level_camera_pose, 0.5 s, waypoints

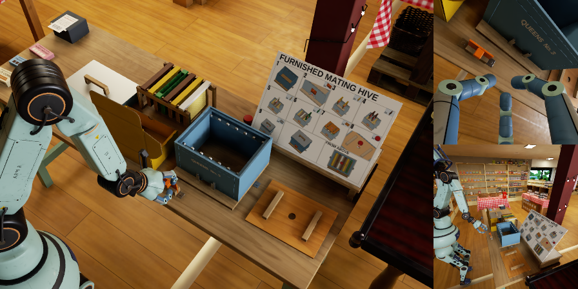R -146 1143 757, 43 78 44, 84 -18 -50, 23, tips 0 -24 145, 15 9 145, -15 9 145. Base. Camera 1284, 0 78 63, 100 0 0
R463786439543578544584482450023t500500500i500500500m500500500 B500500500

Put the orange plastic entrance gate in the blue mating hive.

R454806447549545574586461467030t500501502i504503502m495503502
